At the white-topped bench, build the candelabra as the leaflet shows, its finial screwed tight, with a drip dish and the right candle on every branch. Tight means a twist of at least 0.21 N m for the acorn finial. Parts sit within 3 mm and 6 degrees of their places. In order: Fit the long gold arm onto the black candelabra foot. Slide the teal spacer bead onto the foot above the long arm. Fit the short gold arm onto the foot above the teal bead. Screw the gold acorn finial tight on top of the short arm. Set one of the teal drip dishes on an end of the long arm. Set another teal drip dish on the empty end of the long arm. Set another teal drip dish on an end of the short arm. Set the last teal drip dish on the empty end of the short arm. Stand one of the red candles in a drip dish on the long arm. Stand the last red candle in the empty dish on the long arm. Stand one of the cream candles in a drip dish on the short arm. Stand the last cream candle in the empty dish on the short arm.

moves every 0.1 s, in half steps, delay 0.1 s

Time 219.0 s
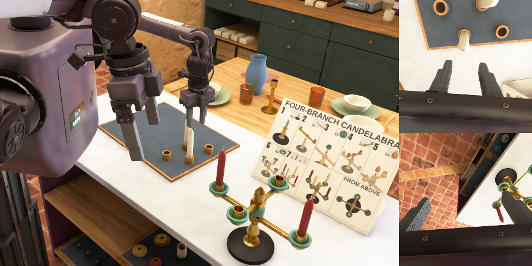C532 R483596398519598497513500599110e430523332 L506672546500600500583500556040e437586565

L491498505
L496500501
L497498500
hold
hold
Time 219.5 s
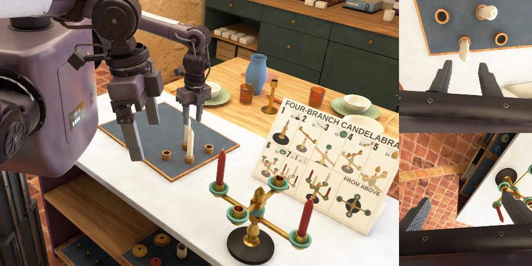C532 R483596398519598497513500599110e431523332 L504672547500600500583500556040e436586565

hold
L496516498
L496536498
L496552498
L497564497
L497568497
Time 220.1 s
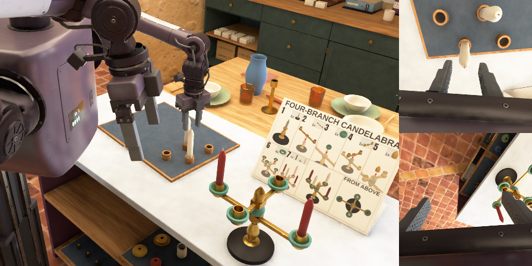C532 R483596398519598497513500599110e431523332 L504682547500600500583500556040e439585565

L497562497
L497546500
L499530499
L497518497
L497508500
